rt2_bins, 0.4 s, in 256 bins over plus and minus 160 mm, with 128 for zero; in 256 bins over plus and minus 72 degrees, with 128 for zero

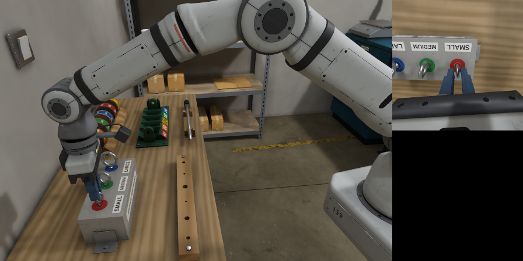R 712 -183 122, 1 1 -100, 6 100 1, 13. Base. Camera 588 312 535, -20 -84 -50, -97 25 -4

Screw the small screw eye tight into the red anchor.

0 128 128 128 128 128 129 173 128 128 128
